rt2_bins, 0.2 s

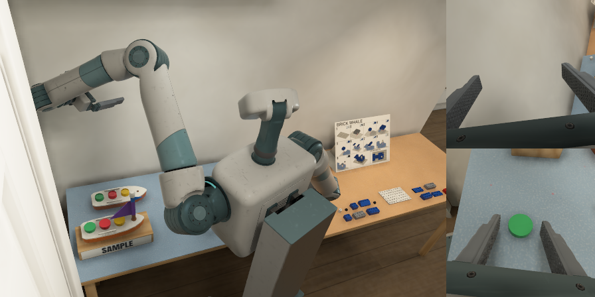R 344 -76 44, 34 67 -66, 89 -46 0, 64. L 668 159 640, 31 -91 -28, -90 -18 -41, 128. Camera -400 641 1317, 54 -56 -63, -65 -75 11

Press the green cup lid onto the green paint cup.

0 129 130 125 128 128 128 127 128 128 128 128 128 128 0
